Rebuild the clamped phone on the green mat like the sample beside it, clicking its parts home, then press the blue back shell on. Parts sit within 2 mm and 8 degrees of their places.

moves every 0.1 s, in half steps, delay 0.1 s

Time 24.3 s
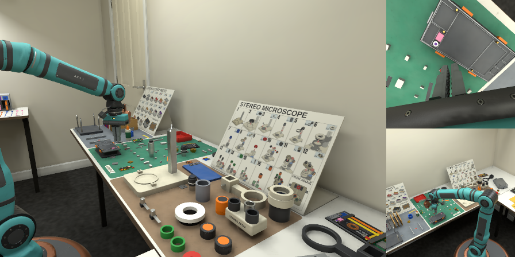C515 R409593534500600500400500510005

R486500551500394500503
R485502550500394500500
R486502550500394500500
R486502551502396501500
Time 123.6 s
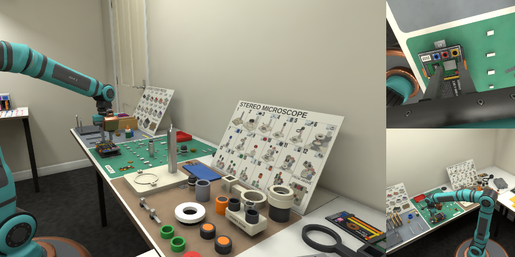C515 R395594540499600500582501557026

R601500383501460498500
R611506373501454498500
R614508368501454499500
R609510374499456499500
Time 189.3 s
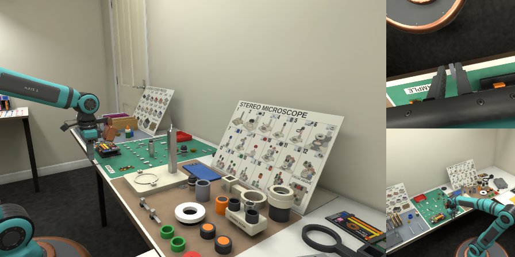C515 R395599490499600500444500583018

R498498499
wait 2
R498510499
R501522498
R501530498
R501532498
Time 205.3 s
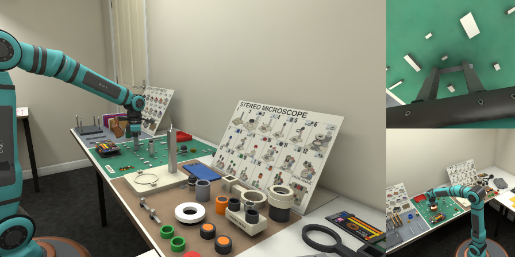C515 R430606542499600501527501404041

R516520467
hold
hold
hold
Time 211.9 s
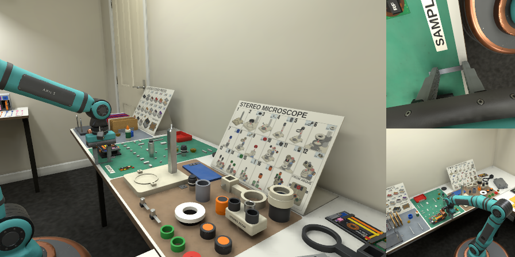C515 R405606496500600501417500444041

hold
hold
hold
hold
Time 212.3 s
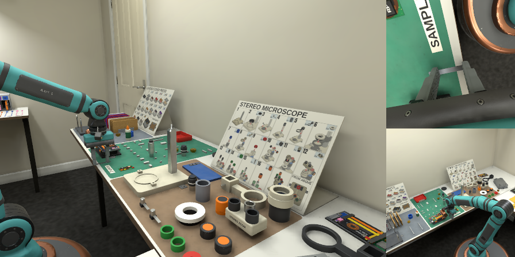C515 R403606495500600501417500444042

R492506494
R488506492
R488506489
R489506491
R491506492
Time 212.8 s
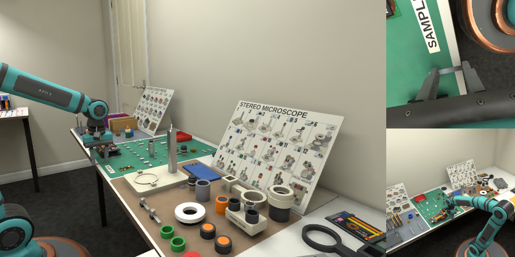C515 R402606494500600501417500444042

hold
hold
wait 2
R497488498
R497472498499504502500
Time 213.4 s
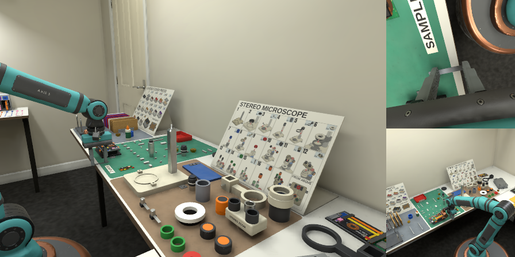C515 R402606494500600501417500444042

R495462497499524502500
R492460494500548500496
R488472490498574499500
R485484490498592499493
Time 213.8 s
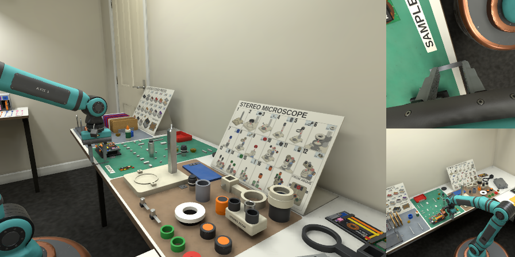C515 R401602493499600500412499452040

R483494489498602499500
R482498489500606500496
R482498487500606500500
R482498488500606500496
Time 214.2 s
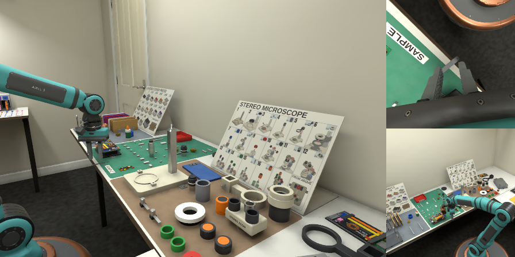C515 R399600492499600500400499500029

R482498488500604500500
R485498490500598500496
R486498493500584500500
R489498493500568500496
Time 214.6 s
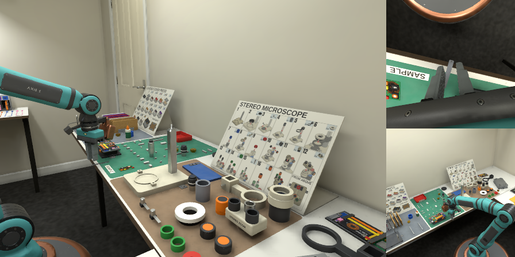C515 R396600490499600500415499553021

R491498495499552498500
R493498496499538499500
R496498496500528500500
R497498497500520500500
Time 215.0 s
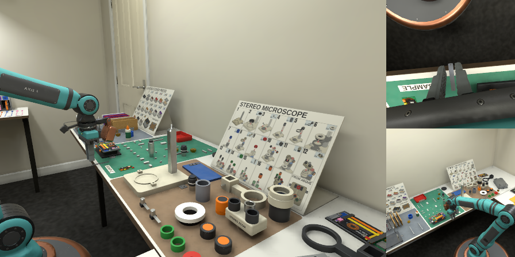C515 R395600490500600500436500577017

R498498496500514500500
R498500499500510500500
R498508499
R498518499
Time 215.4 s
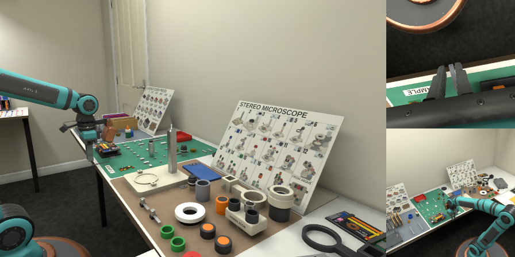C515 R394600489500600500444500583017

R499524497
R499526497
R501522498
R500518500
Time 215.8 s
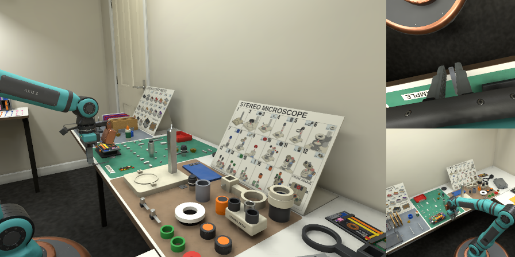C515 R394603489499600500445500583017

R500514500
R498510499
hold
hold
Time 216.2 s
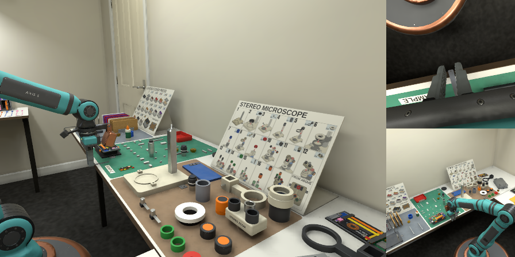C515 R394606490499600500445500583017

R501500498
hold
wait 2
R498498499500500500497
hold
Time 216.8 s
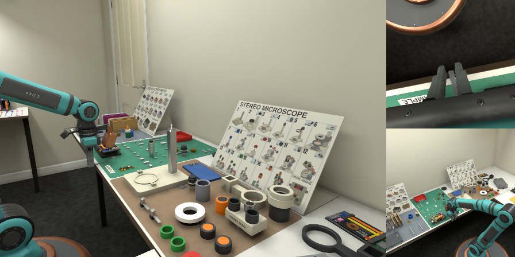C515 R394606489499600500445500583017

R498498499500500500497
hold
R501498498500500500497
hold
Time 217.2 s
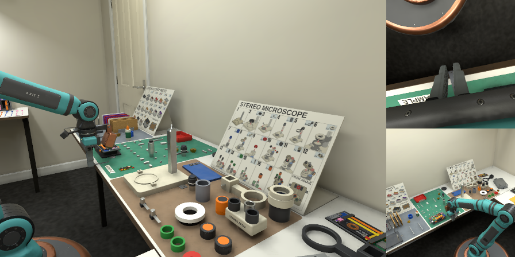C515 R394606489499600500445500583011

R501496498
R500480500
R499460502
R495432518
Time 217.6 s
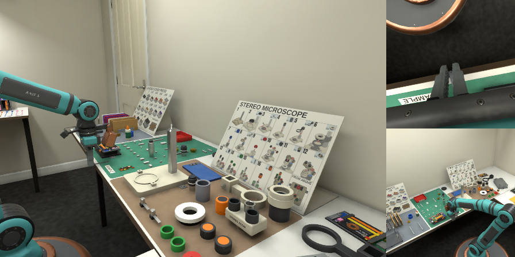C515 R394605490499600500445500583009

R491414542
R482424584
R475448625
R469474648
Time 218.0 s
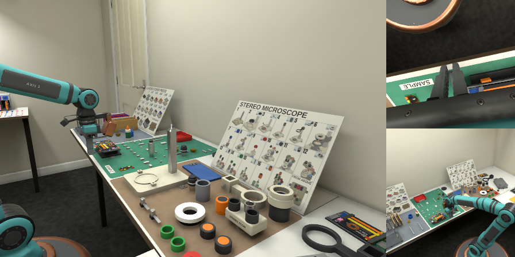C515 R393594497500600500445500583009

R468492649
R470498631
R475502606
R480500580
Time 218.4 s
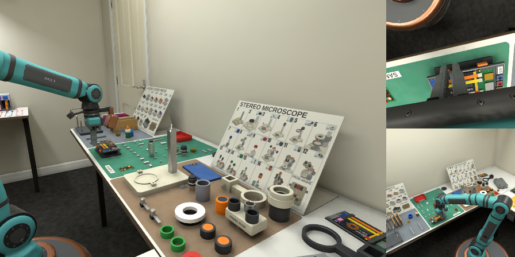C515 R388592518500600499445501583009

R486500558
R491500542
R493500529
R496500521
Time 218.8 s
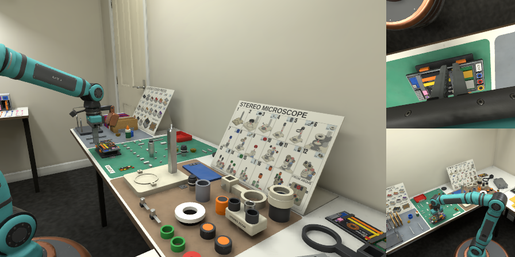C515 R386592528500600500445500583009

R496498514
R497498508
hold
hold
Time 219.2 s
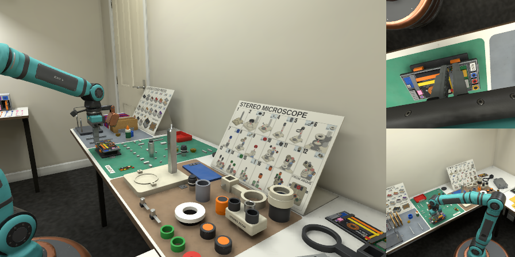C515 R386592530499600500445500583009

R500498500
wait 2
R498506499500498500495
R498514499500496500495
R498518499500496500495
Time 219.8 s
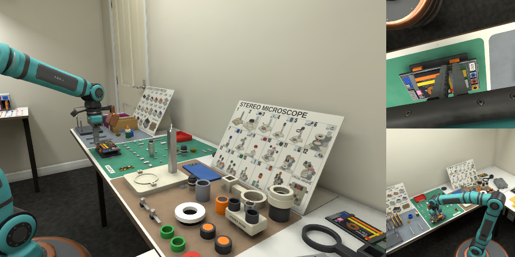C515 R386593530499600500444500583009

R499518497
R499514497
R499512497
hold
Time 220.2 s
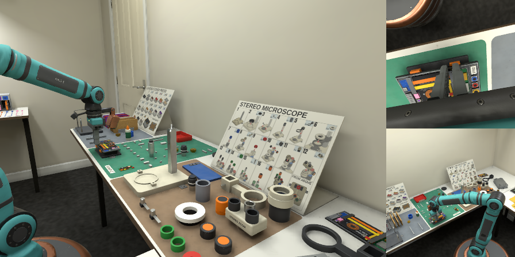C515 R386596530499600500443500582008

R500504500500500500510
R500500500500500500505
hold
hold
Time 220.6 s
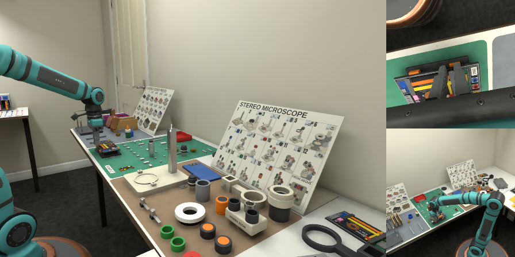C515 R386597531499600500443500582013

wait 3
R509490504
R519484511500500500496
R532484520
R541488526500500500496
R539494525
